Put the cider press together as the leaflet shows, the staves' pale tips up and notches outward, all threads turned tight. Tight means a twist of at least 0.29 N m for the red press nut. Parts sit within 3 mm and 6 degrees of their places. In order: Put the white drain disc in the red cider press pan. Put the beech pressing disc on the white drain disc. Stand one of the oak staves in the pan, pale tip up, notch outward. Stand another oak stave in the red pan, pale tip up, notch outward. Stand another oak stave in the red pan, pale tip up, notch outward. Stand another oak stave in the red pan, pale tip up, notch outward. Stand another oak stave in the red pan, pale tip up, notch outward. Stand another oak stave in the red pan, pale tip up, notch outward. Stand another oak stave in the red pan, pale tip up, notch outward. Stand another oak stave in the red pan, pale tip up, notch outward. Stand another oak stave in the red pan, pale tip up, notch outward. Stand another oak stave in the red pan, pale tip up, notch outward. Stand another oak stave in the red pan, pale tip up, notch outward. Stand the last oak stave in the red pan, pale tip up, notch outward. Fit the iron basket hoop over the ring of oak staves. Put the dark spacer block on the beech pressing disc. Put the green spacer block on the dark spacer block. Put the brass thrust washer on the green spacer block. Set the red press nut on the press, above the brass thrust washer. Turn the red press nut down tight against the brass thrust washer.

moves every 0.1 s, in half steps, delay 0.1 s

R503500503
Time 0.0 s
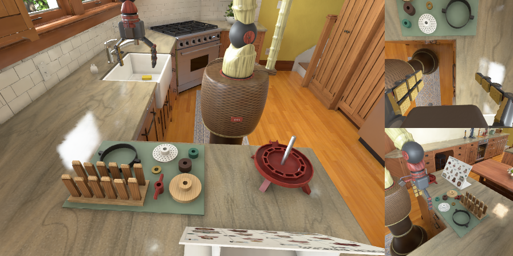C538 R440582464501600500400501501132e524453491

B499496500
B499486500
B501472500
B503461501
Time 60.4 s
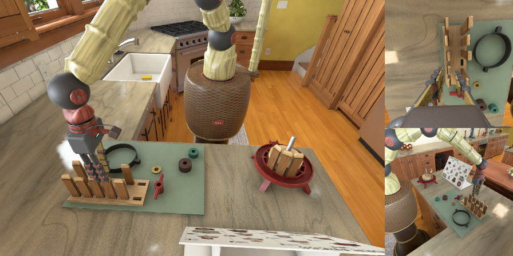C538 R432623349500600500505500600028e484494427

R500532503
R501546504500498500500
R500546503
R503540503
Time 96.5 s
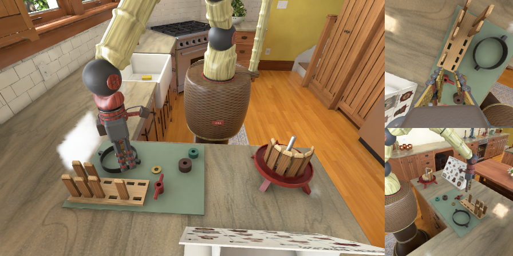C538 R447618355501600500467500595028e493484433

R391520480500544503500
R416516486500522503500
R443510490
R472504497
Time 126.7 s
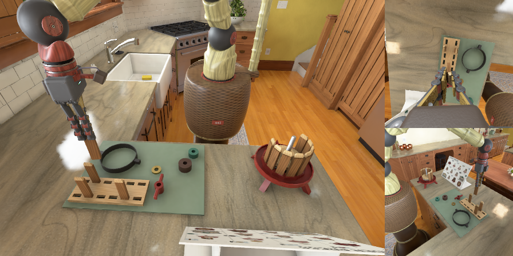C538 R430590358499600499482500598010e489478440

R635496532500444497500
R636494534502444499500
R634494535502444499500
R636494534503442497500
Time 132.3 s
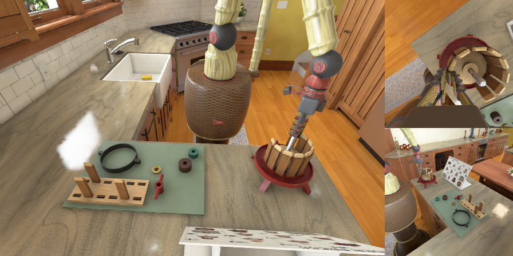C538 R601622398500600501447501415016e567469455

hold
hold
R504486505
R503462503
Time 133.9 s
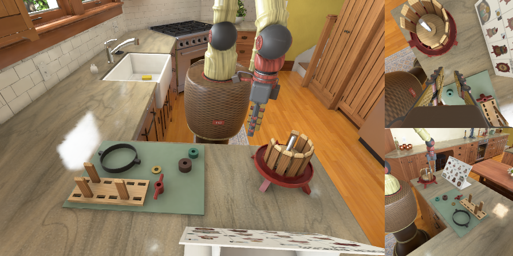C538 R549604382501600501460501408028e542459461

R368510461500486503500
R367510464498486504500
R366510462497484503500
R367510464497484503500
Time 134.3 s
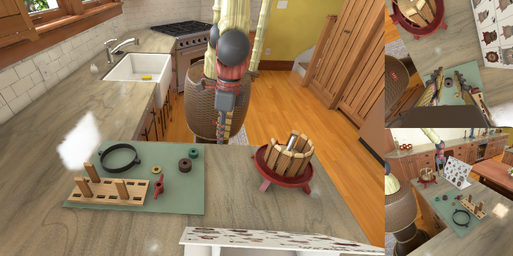C538 R523605373501600501470501405028e532462455

R367510464498486504500
R369510462498486504500
R369510462500486503500
R366510462500486503500
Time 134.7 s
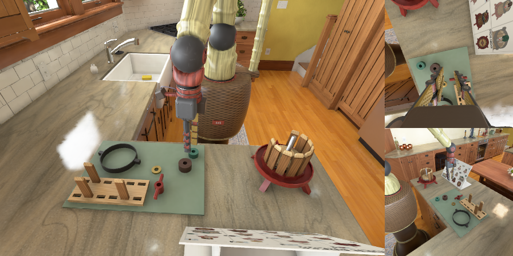C538 R496607365501600500480501402028e521466447

R367510464500486503500
R367510464497486503500
R369512462497486503500
R368516465500488503500
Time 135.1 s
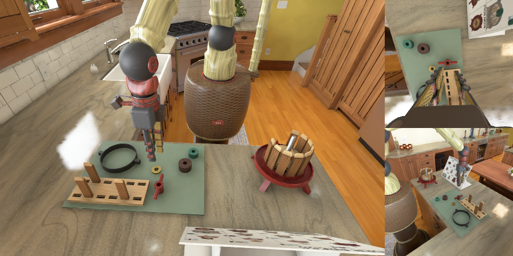C538 R469609356501600500490500401028e508473439

R381532468500492503500
R398554473
R431564482497498503500
R464560493497498503500
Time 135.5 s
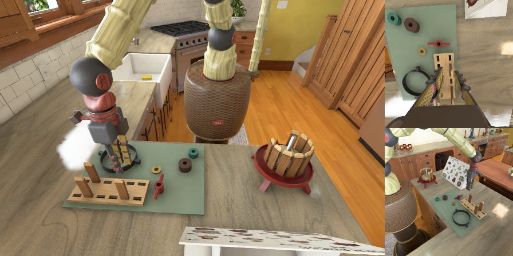C538 R446616349501600501494501400028e494485431

R490540500
hold
R501502504
hold
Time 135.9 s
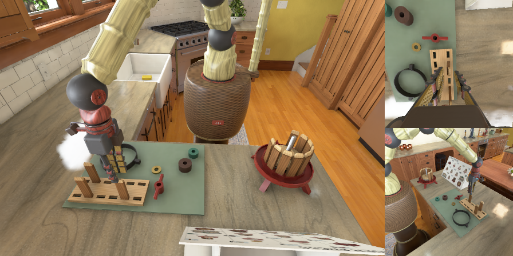C538 R443623348500600500495500400028e490491428

hold
R501512502
R501524502
R501538504
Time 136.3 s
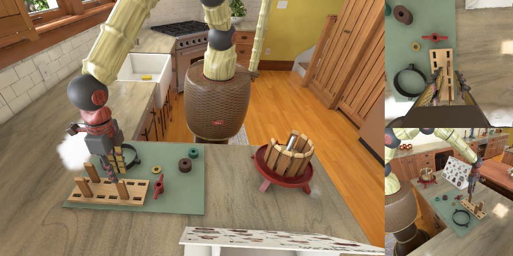C538 R443624349500600500495500400028e490491427

R498546504
R499546506
R501536504500500500472
R503520503
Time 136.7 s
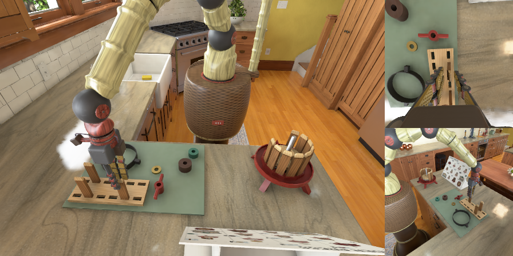C538 R442633349500600500495500400028e488496425

R503508503
R503500503
hold
hold
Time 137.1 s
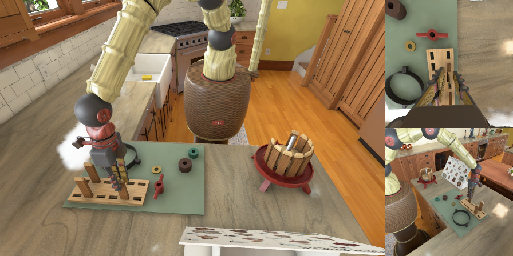C538 R442635349500600500495500400019e488498424

hold
hold
hold
R503486503
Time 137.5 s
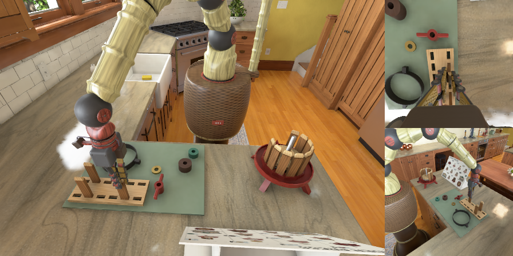C538 R442635349500600500495500400010e488498424

R503468503
R501440502
R503420503
R507400505
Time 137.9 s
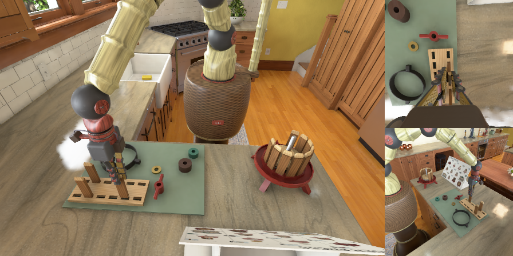C538 R442627349500600500495500400010e489494426

R516388510
R542394517
R578416529
R608448538
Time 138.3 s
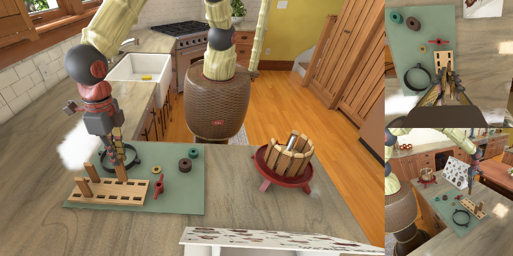C538 R448606351500600499495499400010e495482433

R622468542
R628484546
R628490546
R628492546
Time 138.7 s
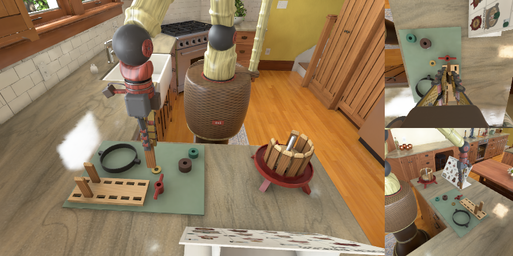C538 R472600359499600499495499400010e509470443

R628490546
R629492547
R630490546502498499500
R630490546
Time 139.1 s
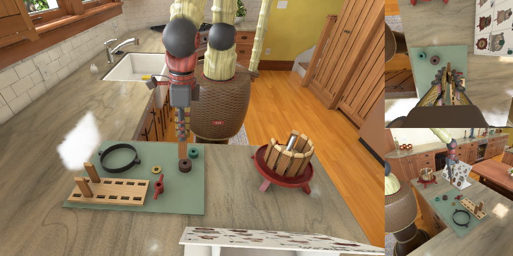C538 R497598368499600499495499400010e521463452

R630490546
R629492547
R628492546
R630492546
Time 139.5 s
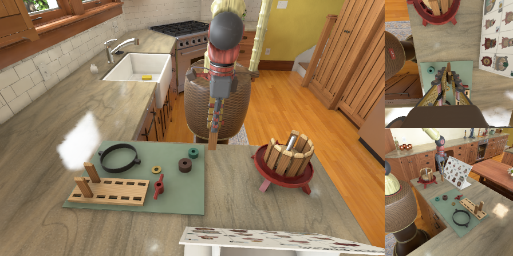C538 R522596377498600500496500400010e531458462

R630490546
R630490546
R630492546
R632492548
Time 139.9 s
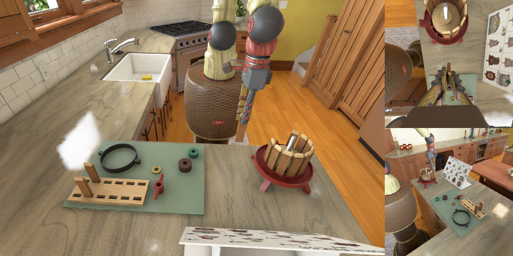C538 R548594386498600500496499400010e539455470

R632492548
R632494548
R632502548
R623524544
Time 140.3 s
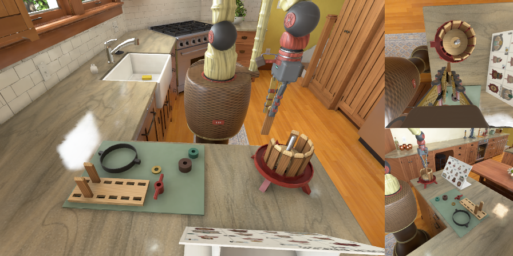C538 R573592395498600499496499400010e545454475

R610552540
R578582529
R544600516502500496500
R516594507
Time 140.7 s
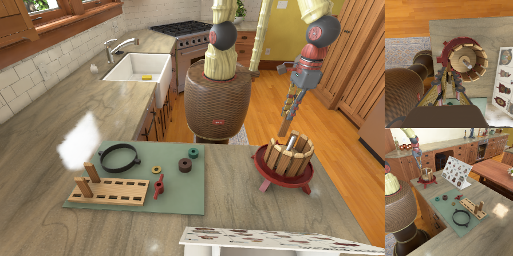C538 R592603401498600500496500400010e554458470

R505572503
R503542503
R504520505
hold
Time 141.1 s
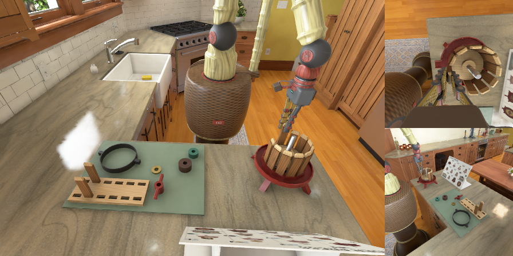C538 R592616401500600501496501400010e559463461

hold
hold
R504504502
R503508500501500502500
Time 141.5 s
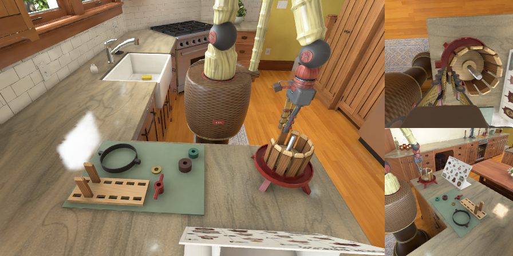C538 R592616401500600501496501400010e560464461

R504512499
R504512499501500502500
R504512502
R503512503
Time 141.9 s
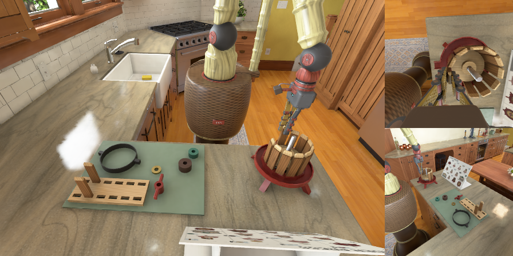C538 R593618401499600502496502400010e561465459

R503514503
R503514503
R503514503
R503512503
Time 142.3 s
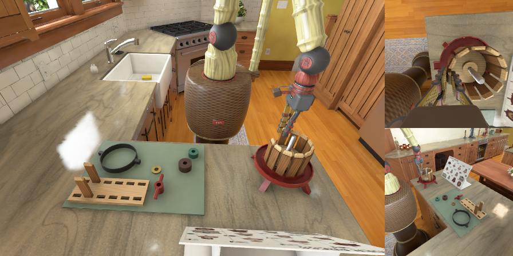C538 R593621401499600502496502400010e562466458

R503512503
R503512503
R503514503
R503502503
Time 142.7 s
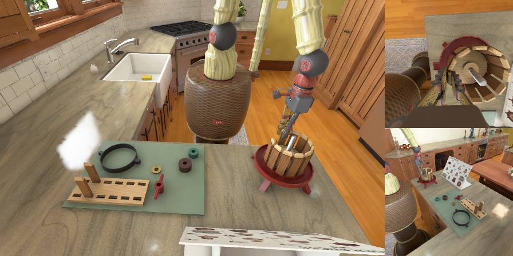C538 R593622401499600502496502400010e562467457

hold
hold
hold
hold
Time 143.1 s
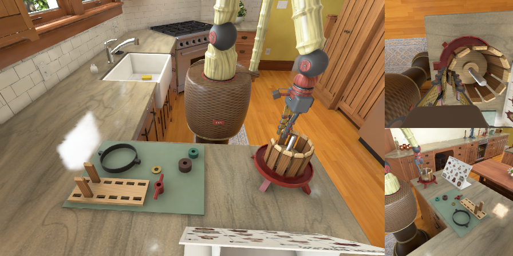C538 R592622401499600502496502400010e562467457

hold
R504502505500500500514
hold
hold
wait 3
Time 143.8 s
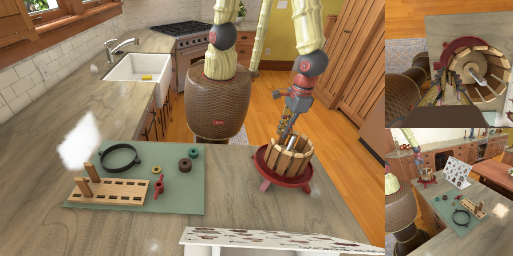C538 R593623401500600502496502400015e562467457

hold
hold
R503494503
R503474503
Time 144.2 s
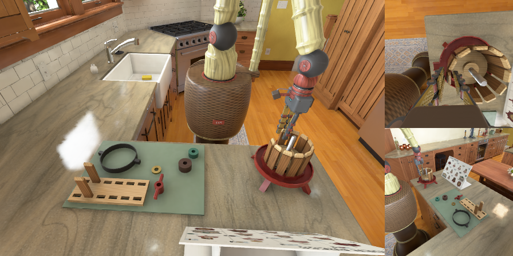C538 R593623401500600502496502400024e562467457

R500450503
R493430501
R476430499
R438448491
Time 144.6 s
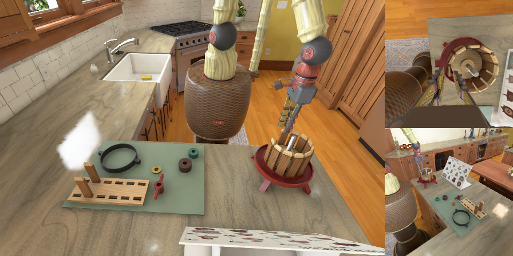C538 R591612400500600501496501400024e558463462

R404476483501500502504
R381496478
R376504477500502503500
R371508478
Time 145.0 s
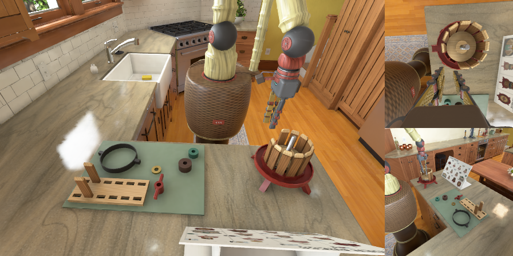C538 R571607396501600502496502400024e549459466

R373508480
R373508480
R373508480
R371508478498500504500
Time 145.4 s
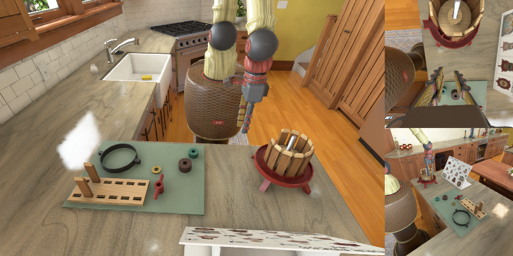C538 R545608392501600502496502400028e540459465

R370508477
R369510478
R370510480
R370508480
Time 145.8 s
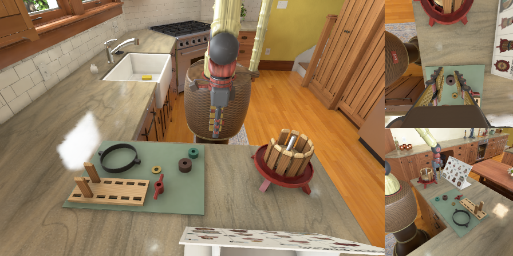C538 R519609386501600502496502400028e531460461

R371506478
R371508478
R371510478
R370510480497500503500
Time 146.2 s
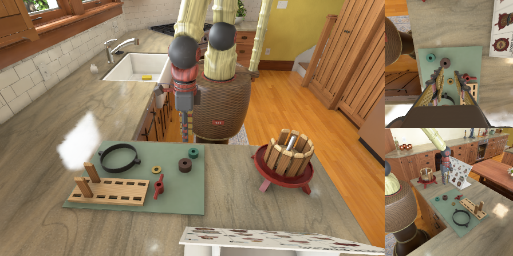C538 R493611381501600501496501400028e520463455

R370508480
R370506480
R371508478
R371510478
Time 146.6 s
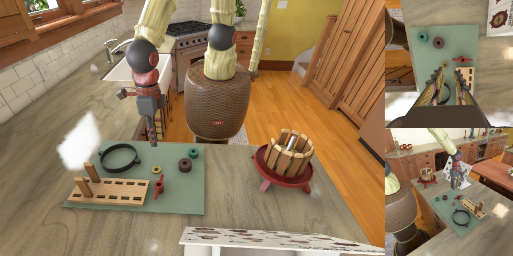C538 R466612377501600500496500400028e508469449

R371508478
R371508478
R371508478
R373508480
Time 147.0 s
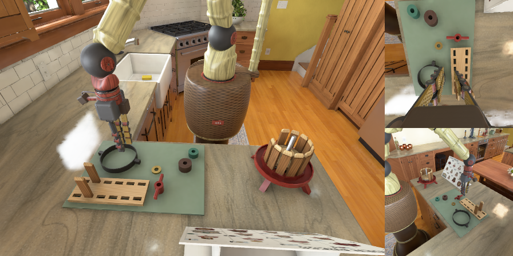C538 R440613371501600500496500400028e494477443

R375512480
R388524483
R409534486
R445540493
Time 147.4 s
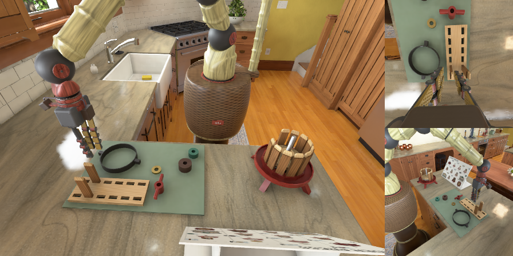C538 R415617367501600501496501400028e479488438

R476538499
R495524504
hold
hold
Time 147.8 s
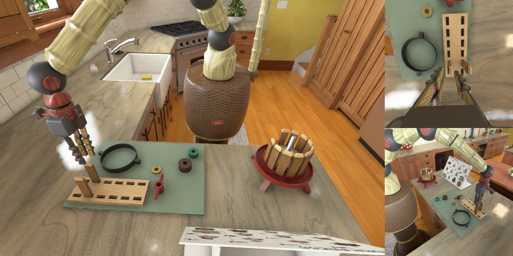C538 R410623366500600500496500400028e474495436

hold
R503516500
R502532499
R503546500
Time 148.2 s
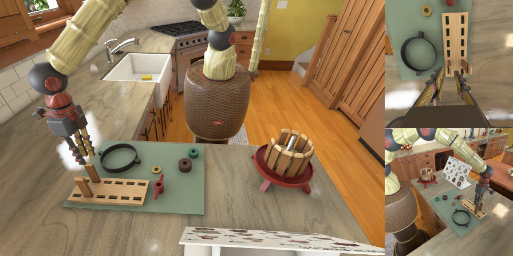C538 R410624366500600500496500400028e473496435

R501546502
R504540505
R504532505498500501472
R504516505
